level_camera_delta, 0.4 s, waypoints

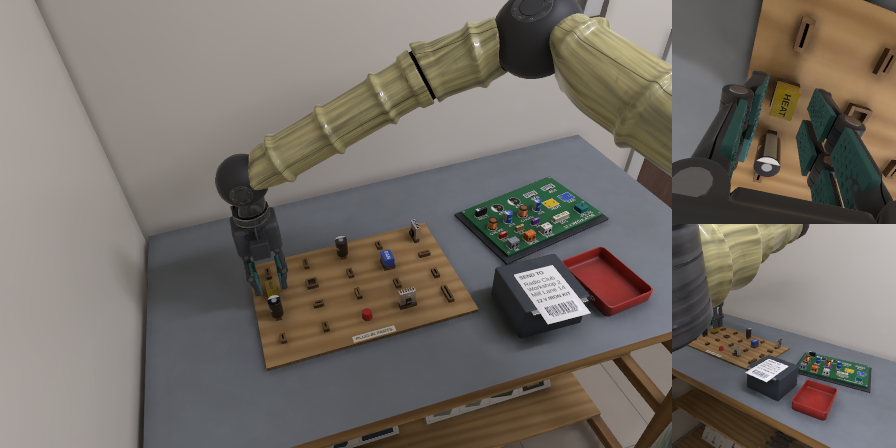R -196 705 672, 0 100 0, 97 0 26, 36. Base. Camera 766, -6 65 75, 100 9 0

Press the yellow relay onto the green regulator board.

R501510500500501500500 B500500500
